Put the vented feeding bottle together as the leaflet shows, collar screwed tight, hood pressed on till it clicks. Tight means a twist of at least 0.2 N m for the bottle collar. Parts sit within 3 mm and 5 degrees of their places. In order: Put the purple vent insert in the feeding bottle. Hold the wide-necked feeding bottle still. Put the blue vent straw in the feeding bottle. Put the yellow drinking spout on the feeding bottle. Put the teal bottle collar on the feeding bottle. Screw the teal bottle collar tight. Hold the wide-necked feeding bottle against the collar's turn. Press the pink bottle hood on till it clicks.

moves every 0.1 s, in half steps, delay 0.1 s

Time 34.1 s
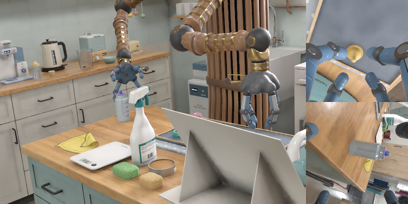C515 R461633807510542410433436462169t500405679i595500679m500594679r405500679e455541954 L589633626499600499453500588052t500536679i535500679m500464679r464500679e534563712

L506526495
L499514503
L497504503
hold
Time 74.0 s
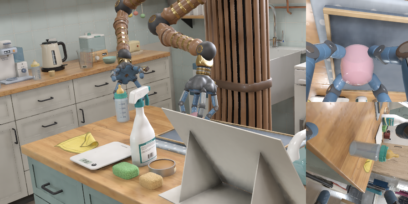C515 R461633806510542410433436462170t500405679i594500679m500595679r406500679e455542954 L536646704477593470596527508058t500539679i539500679m500461680r461500680e506558814

Lt500493497i491500496m500511495r510500495
Lt500485494i481500492m500521491r520500491
Lt500480491i474500487m500528486r528500486
Lr526500488
Lt500482492m499525488
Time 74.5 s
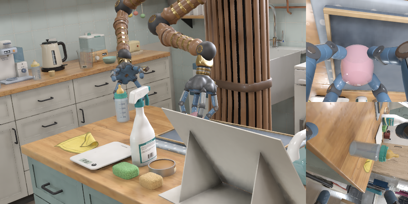C515 R461633806510542410433436462170t500405679i594500679m500595679r406500679e455542954 L536646704477593470596527508053t500537678i537500678m501465678r464500678e506558814

hold
hold
Le506504508
Le519518518
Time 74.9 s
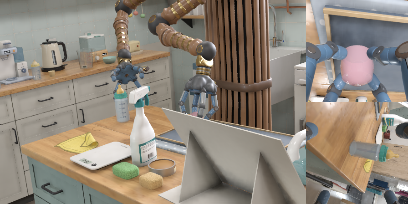C515 R461633806510542410433436462170t500405679i594500679m500595679r406500679e455542954 L536646704477593470596527508052t500537678i536500678m501465678r464500678e507559815

Le528530522
Le531534525
L502494499e527528521
L502474499e512508512
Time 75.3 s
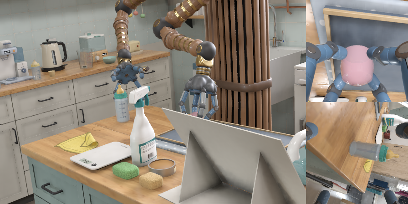C515 R461633806510542410433436462170t500405679i594500679m500595679r406500679e455542954 L536646704477593470596526508052t500537678i536500678m501465678r464500678e513565819

L497452503500504500500e496488511
L479430516499508498500e489468523
L458416528500514496500i475499488m498524489r524501489e490458540
L438418542503518497500e492450550
